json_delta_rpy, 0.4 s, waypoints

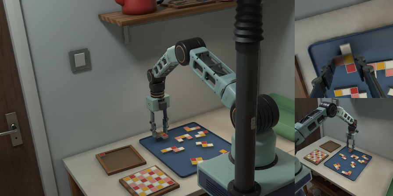R 675 -32 56, 0 1 -100, 3 -100 -1, 48. Base. Camera -731 742 882, 82 -42 -38, -48 -87 -8

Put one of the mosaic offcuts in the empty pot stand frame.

{"arm": {"position": {"x": -3.8, "y": 148.6, "z": 18.1}, "rotation": {"roll": -0.1, "pitch": 0.3, "yaw": -3.0}, "grip": 0.27}, "base": {"forward": -0.2, "left": 0.0, "turn_left": 0.0}}
